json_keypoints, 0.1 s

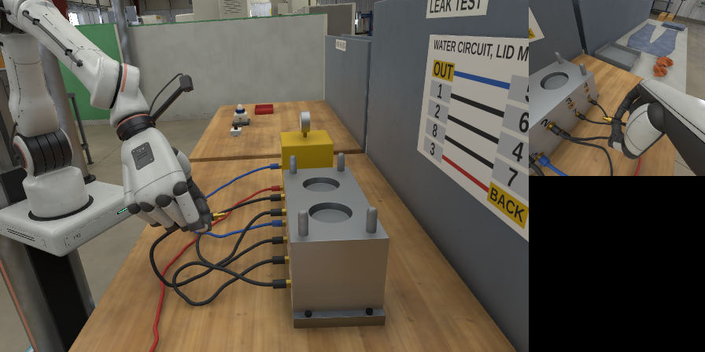R 672 -88 144, 25 38 -89, 61 -78 -16, 0, tips 23 50 154, 26 79 157, 9 64 89, -14 60 80, -31 59 72. Base. Camera 1045 -530 464, -45 81 -38, 88 47 -6
{"arm": {"points": [642.1, -133.6, 251.0, 666.1, -80.2, 145.8, 678.3, -95.8, 142.6], "thumb": [23.2, 50.4, 154.4], "index": [26.0, 79.0, 156.6], "middle": [9.1, 64.2, 88.7], "ring": [-14.0, 60.2, 79.9], "little": [-31.0, 59.2, 72.1]}, "base": [0.0, 0.0, 0.000]}

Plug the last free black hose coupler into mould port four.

{"arm": {"points": [683.9, -157.5, 238.1, 717.6, -110.5, 132.5, 727.2, -127.7, 129.8], "thumb": [27.6, 70.2, 144.2], "index": [29.8, 61.6, 145.9], "middle": [9.1, 64.3, 88.7], "ring": [-14.1, 60.0, 80.1], "little": [-30.2, 58.6, 72.9]}, "base": [-0.1, 0.0, 0.000]}
